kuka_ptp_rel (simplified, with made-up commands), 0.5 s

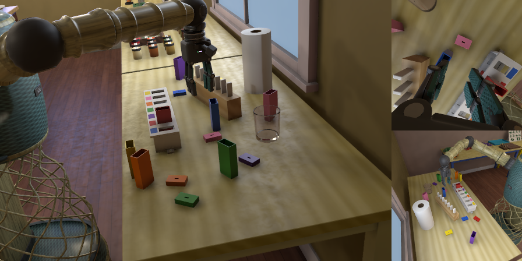R joints 115 40 70 95 108 86 -61, 786 -187 156, 0 -1 -100, -93 -37 0, 43. Torso joints 554. Camera 802 -1383 604, -3 89 -45, 99 -2 -11

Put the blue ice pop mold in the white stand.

PTP_REL {A1 -0.82, A2 -2.31, A3 -1.84, A4 -3.80, A5 0.40, A6 -1.79, A7 13.32}
